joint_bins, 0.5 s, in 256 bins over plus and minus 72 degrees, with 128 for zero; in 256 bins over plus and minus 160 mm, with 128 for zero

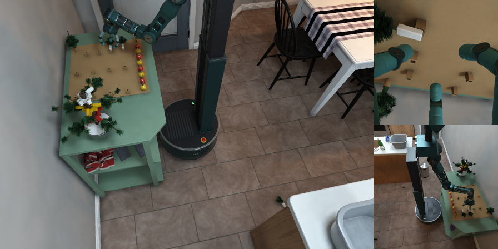R joints 33 25 84 -24 -84 -108, 496 -287 934, 30 9 -95, 20 97 15, 65, tips 0 -41 153, 36 21 152, -35 20 152. Torso joints 775. Base. Camera 302 1114 2048, -13 -52 -85, -98 21 2

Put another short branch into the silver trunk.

135 121 127 110 157 83 113 128 128 128 128 128 128 128 128 128 128 128 128 128
